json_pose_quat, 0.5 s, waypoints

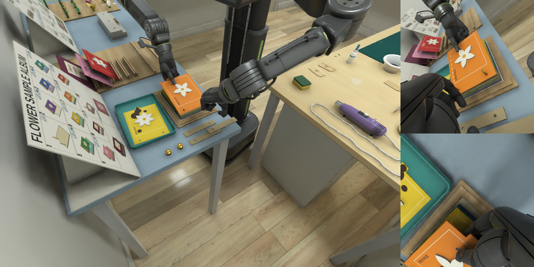R 454 109 862, 23 93 -28, -5 -27 -96, 0, tips 13 35 104, 21 44 105, 5 44 106, -8 36 47, -18 35 42. L 470 332 882, 2 0 -100, -10 99 0, 18, tips 14 -18 90, 14 -60 91, 6 -37 63, -8 -33 55, -17 -32 50. Base. Camera 845 656 1368, -45 -46 -77, -72 69 1
{"right": {"position": [0.454, 0.109, 0.862], "rotation": [0.596, -0.794, 0.089, -0.077], "gripper": 0.000, "thumb": [0.013, 0.035, 0.104], "index": [0.021, 0.044, 0.105], "middle": [0.005, 0.044, 0.106], "ring": [-0.008, 0.036, 0.047], "little": [-0.018, 0.035, 0.042]}, "left": {"position": [0.470, 0.332, 0.882], "rotation": [0.008, -0.052, 0.999, -0.001], "gripper": 0.018, "thumb": [0.014, -0.018, 0.090], "index": [0.014, -0.060, 0.091], "middle": [0.006, -0.037, 0.063], "ring": [-0.008, -0.033, 0.055], "little": [-0.017, -0.032, 0.050]}, "base": [0.000, 0.000, 0.000]}

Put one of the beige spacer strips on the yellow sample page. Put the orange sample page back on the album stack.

{"right": {"position": [0.454, 0.109, 0.868], "rotation": [0.592, -0.797, 0.092, -0.080], "gripper": 0.009, "thumb": [0.013, 0.027, 0.105], "index": [0.021, 0.052, 0.105], "middle": [0.005, 0.052, 0.106], "ring": [-0.008, 0.034, 0.048], "little": [-0.018, 0.034, 0.043]}, "left": {"position": [0.435, 0.351, 0.836], "rotation": [0.024, 0.088, 0.996, -0.006], "gripper": 0.017, "thumb": [0.014, -0.017, 0.091], "index": [0.014, -0.059, 0.091], "middle": [0.006, -0.037, 0.062]}}
